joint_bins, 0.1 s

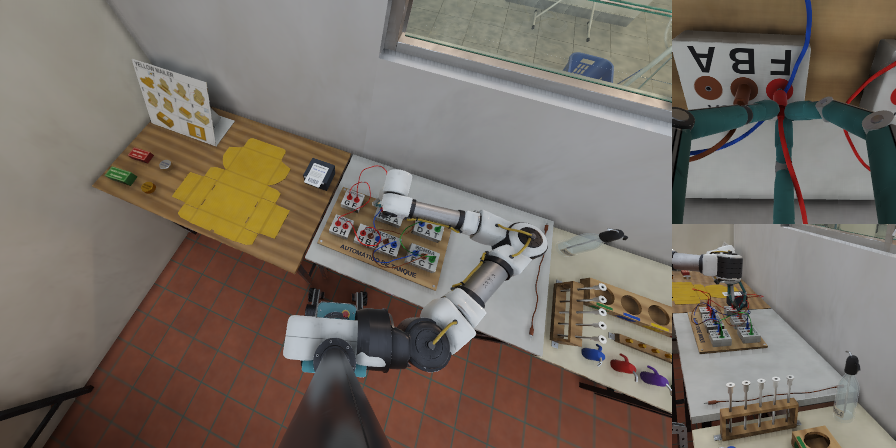R joints 93 52 -95 129 73 -86 34, 545 -175 94, 22 -4 -97, 70 70 13, 4, tips 0 -11 200, 7 4 199, -6 3 200. Torso joints 309. Base. Camera 91 -3 1006, 36 3 -93, 8 -100 0

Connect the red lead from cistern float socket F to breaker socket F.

129 125 131 120 140 126 121 1 128 128 128 128 128 128 128 128 128 128 128 128 128
